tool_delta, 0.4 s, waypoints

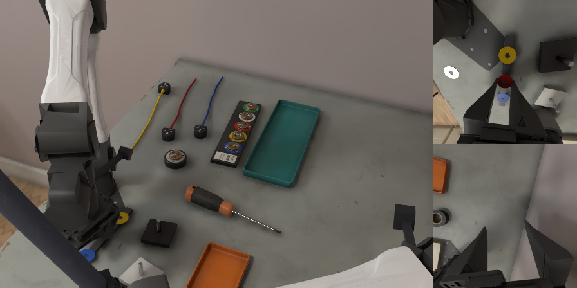R 230 520 311, 16 93 32, 98 -18 5, 75. L -182 664 571, -4 100 -1, 83 3 -55, 29. Camera 1471, 2 63 78, 100 -3 0

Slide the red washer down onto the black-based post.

L537553457505475498490
